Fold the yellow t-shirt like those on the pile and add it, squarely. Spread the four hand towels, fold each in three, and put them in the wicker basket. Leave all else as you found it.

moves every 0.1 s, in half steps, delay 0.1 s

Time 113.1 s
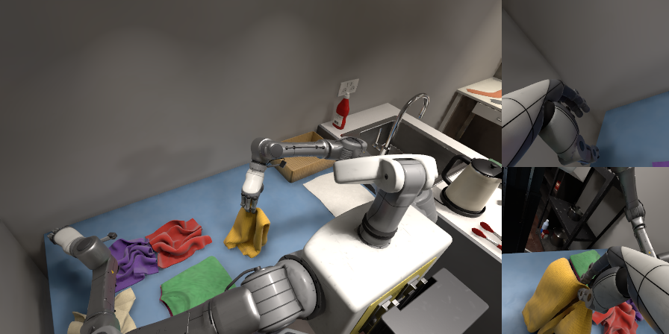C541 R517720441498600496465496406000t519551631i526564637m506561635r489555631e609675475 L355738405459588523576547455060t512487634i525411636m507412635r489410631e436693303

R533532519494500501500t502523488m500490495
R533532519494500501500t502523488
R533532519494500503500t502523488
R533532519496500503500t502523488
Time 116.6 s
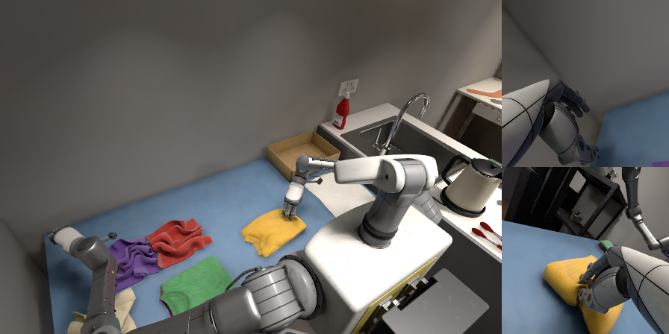C541 R562763469488597477458474413000t519550631i526564637m506560636r488555631e647694465 L355737405459588523576547455060t512487634i525411636m507412635r489410631e436693303

R504498501506502497500i498499499m501503500r500507500 L514488500497504494500t500499500
Rt498487502i499504499m500506500r500506500 L518488499497506494500
R504498499504502499500t499496501i500502500m500502500r500502500 L520488501497508494500i500501500m500501500r500501500
R504498499504502499500t499496500i500505500m500505500r500505500 L525488502497508492500
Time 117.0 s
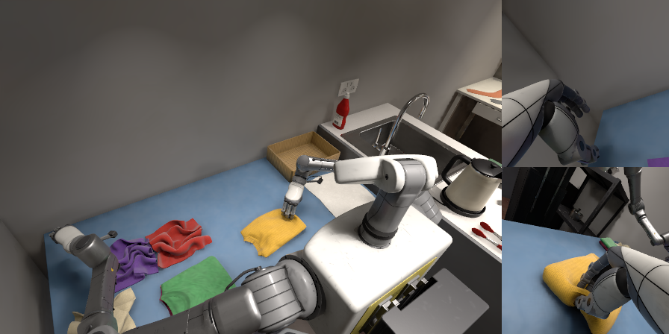C541 R562763469490597480456478413012t516536634i525564635m507564635r489565631e648693465 L357736405463590523576543452059t512487634i525412636m507412635r489411631e434689302

R504498501504502497500t500500499i500502500m500502500r500502500 L527486502495508493500t500498500i500501500
R504498501504504497500t499496499i500505500m500505500r500505500 L531486501495510493500t500499500
R504496501506504497500t500499500i500502500m500502500r500502500 L531486501495512493500t500498500i500501500r500501500
Rt499496500i500505500m500504500r500505500 L533484503495512493500t500499500m500501500
